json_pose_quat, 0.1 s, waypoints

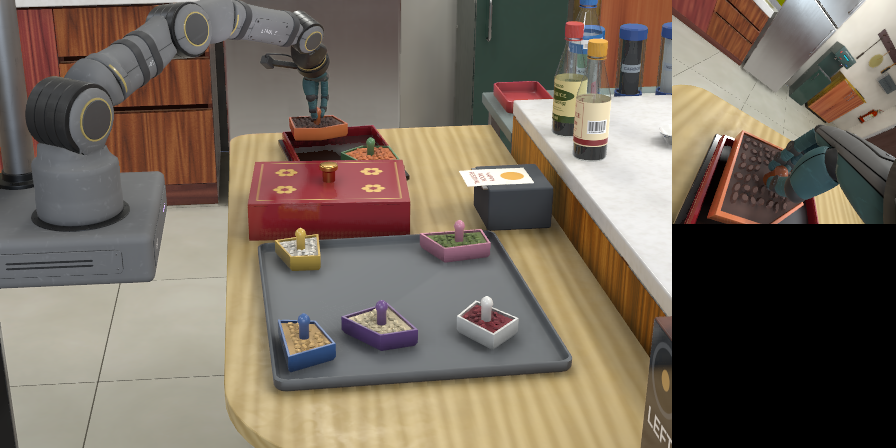R 455 524 83, 0 0 -100, 38 93 0, 6, tips 13 28 104, 21 45 106, 5 48 105. Base. Camera 345 -1631 745, 6 92 -39, 100 -7 -1
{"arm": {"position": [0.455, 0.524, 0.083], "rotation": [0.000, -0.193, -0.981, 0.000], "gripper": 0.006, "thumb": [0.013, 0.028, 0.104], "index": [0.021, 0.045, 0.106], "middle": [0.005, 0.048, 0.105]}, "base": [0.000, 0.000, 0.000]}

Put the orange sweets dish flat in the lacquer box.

{"arm": {"rotation": [0.001, -0.194, -0.981, 0.000], "gripper": 0.000, "thumb": [0.014, 0.039, 0.101], "index": [0.019, 0.039, 0.104], "middle": [0.005, 0.044, 0.103]}}
